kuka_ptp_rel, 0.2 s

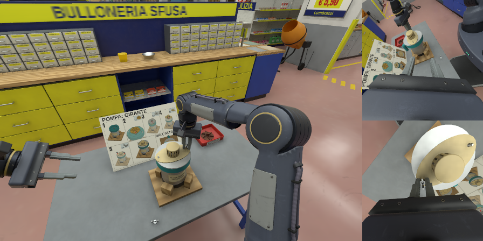R joints -9 34 4 78 -22 74 46, 531 -173 228, 0 1 -100, 45 89 0, 13. L joints 32 10 16 94 36 85 44, 423 210 348, 8 -86 -51, -91 15 -40, 40. Torso joints 461. Camera 57 -22 739, 78 -20 -60, -26 -97 0

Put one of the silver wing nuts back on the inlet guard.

R: PTP_REL {A1 -2.45, A2 0.03, A3 -3.87, A4 0.11, A5 2.02, A6 -0.69, A7 15.89}
R: GRIP(0.0)
